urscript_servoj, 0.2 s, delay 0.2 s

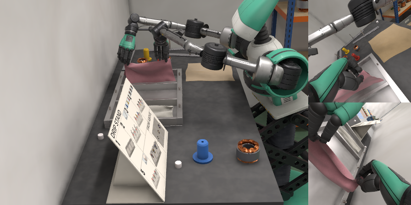R joints 112 48 -79 52 116 -81 -77, 676 -329 155, 26 -5 -96, 20 98 1, 0, tips 16 50 120, 19 61 126, 3 55 125, -12 52 122, -28 54 109. L joints 119 -20 -86 40 123 -71 -42, 485 -277 158, 1 0 -100, 20 98 0, 0, tips 18 -47 120, 24 -61 126, 5 -60 125, -13 -53 122, -28 -55 109. Torso joints 144. Base. Camera 744 1476 845, -9 -88 -46, -99 14 -7
servoj([1.9591, 0.8323, -1.3867, 0.9102, 2.0268, -1.4200, -1.3513]) # right
rq_move(255) # right
set_thumb([0.016, 0.050, 0.120]) # right
set_index([0.019, 0.061, 0.126]) # right
set_middle([0.003, 0.055, 0.125]) # right
set_ring([-0.012, 0.052, 0.122]) # right
set_little([-0.028, 0.054, 0.109]) # right
servoj([2.0796, -0.3496, -1.5061, 0.7034, 2.1541, -1.2333, -0.7355]) # left
rq_move(255) # left
set_thumb([0.018, -0.047, 0.120]) # left
set_index([0.024, -0.061, 0.126]) # left
set_middle([0.005, -0.060, 0.125]) # left
set_ring([-0.013, -0.053, 0.122]) # left
set_little([-0.028, -0.055, 0.109]) # left
set_torso([0.144])
set_base([0.000, 0.000, 0.0000])

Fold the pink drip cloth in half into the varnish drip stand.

servoj([1.8854, 0.8641, -1.3760, 0.9684, 2.0202, -1.3573, -1.3623]) # right
set_thumb([0.019, 0.070, 0.108]) # right
set_index([0.020, 0.039, 0.117]) # right
set_middle([0.004, 0.048, 0.121]) # right
set_little([-0.028, 0.053, 0.109]) # right
servoj([2.0259, -0.3132, -1.5259, 0.7820, 2.1169, -1.1794, -0.7223]) # left
set_thumb([0.019, -0.070, 0.108]) # left
set_index([0.020, -0.040, 0.118]) # left
set_middle([0.005, -0.050, 0.121]) # left
set_ring([-0.013, -0.054, 0.122]) # left
set_little([-0.028, -0.054, 0.109]) # left
set_base([0.000, 0.000, 0.0002])
